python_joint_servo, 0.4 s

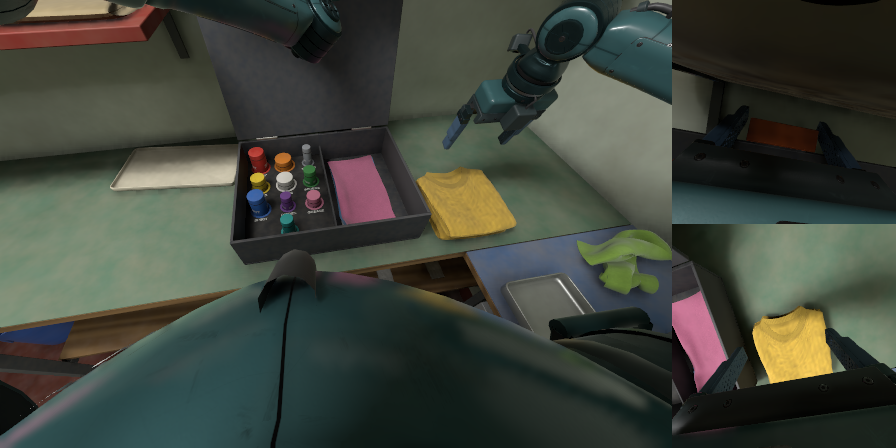R joints 89 70 -81 108 82 -86 -142, 477 -351 157, 27 -1 -96, -2 -100 1, 110. L joints 121 -10 -138 67 -162 66 -49, 706 -32 408, 95 3 32, 3 -100 0, 94. Torso joints 364. Base. Head -8 55. Camera 101 -10 459, 57 -8 -82, -14 -99 0
right.servo_j([1.546, 1.226, -1.412, 1.880, 1.432, -1.494, -2.470])
right.gripper.move(0.110)
left.servo_j([2.108, -0.174, -2.413, 1.166, -2.826, 1.157, -0.848])
left.gripper.move(0.094)
torso.move(0.364)
base.move(0.000, 0.000, 0.000)
head.move(-0.141, 0.959)

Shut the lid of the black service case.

left.gripper.move(0.088)
head.move(-0.143, 0.957)
